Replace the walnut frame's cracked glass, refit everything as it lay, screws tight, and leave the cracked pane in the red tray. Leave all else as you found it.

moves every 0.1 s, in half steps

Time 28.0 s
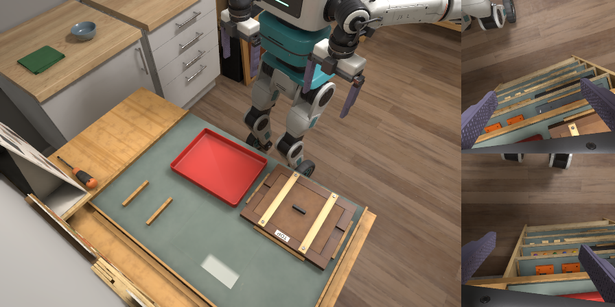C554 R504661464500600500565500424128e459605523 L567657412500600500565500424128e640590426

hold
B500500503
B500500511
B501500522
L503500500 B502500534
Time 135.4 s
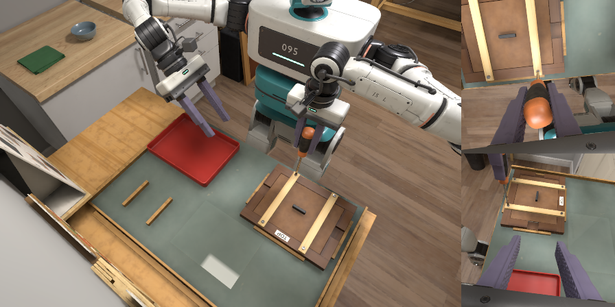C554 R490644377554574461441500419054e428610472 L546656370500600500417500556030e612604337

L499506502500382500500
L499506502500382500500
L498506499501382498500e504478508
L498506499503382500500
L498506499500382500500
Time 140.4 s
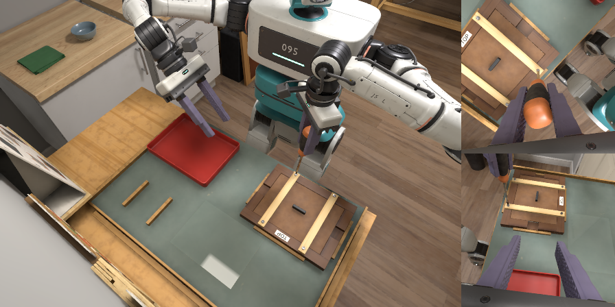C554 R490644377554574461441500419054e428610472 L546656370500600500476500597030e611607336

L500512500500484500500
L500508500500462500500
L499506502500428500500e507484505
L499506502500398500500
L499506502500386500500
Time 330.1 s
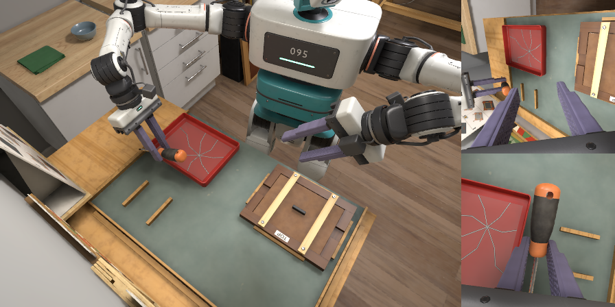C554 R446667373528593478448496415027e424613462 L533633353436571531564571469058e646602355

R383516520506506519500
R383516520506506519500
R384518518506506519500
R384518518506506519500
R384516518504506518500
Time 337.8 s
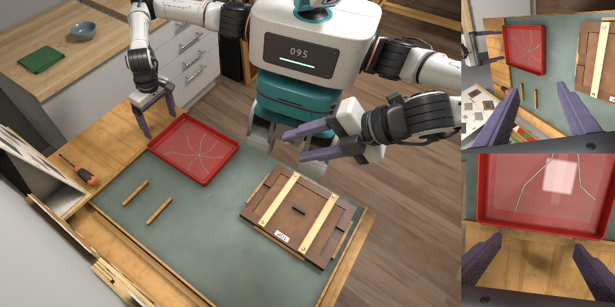C554 R436691421500600500441500419111e426622495 L533633353436571531564571469058e646602355

R515512489
R522502483
R525500479
R531500473498498499500
R535500471e494482464
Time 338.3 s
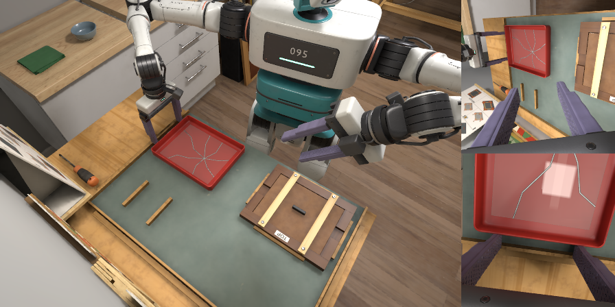C554 R443692415500600500442500418111e424621489 L533633353436571531564571469058e646602355

R536498469500498500500e492482460
R535498468e494486454
R536500469
R536500469498498499500
R536500469
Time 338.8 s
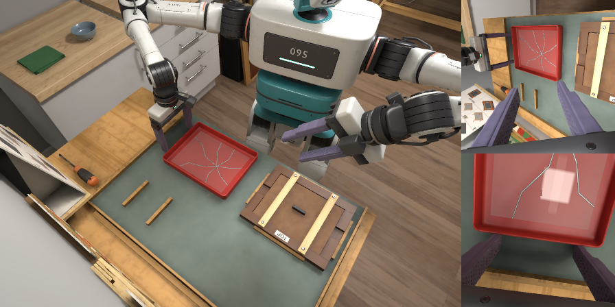C554 R453692407500600500443500418111e423617477 L533633353436571531564571469058e646602355

R535500468500498500500
R534500470500498500500
R527498475
R511488488
R496470502
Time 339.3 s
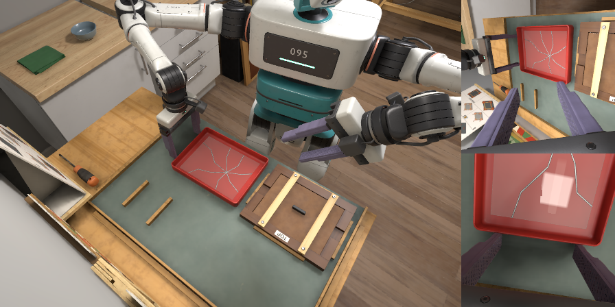C554 R459690401500600500444500417111e423615466 L533633352436571531564571469058e646602355

R490440507
R491418506
R495424504e504472508
R498442503
R499468502
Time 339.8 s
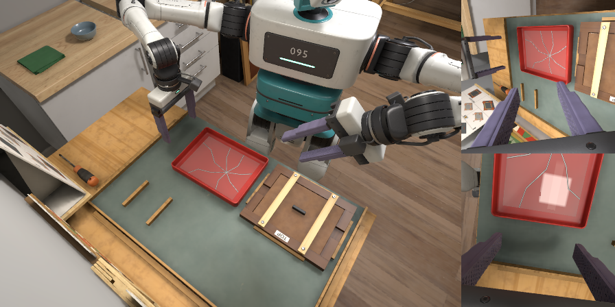C554 R457672402500600500444500417111e424609470 L533633353436571531564571469058e646601355

hold
hold
hold
hold
hold
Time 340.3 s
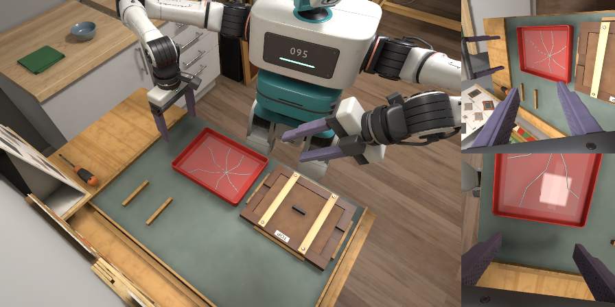C554 R457672403500600500444500417111e424609470 L533633353436571531564571469058e646602355

hold
hold
hold
hold
hold
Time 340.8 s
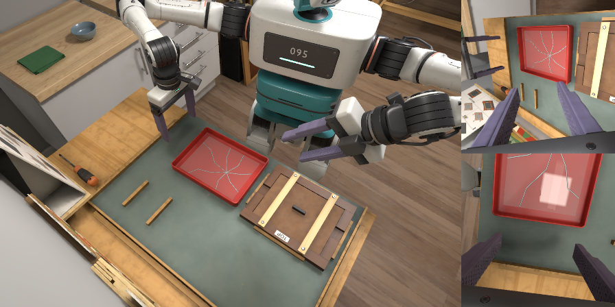C554 R457672403500600500444500417111e424609470 L533633352436571531564571469058e646602355

done
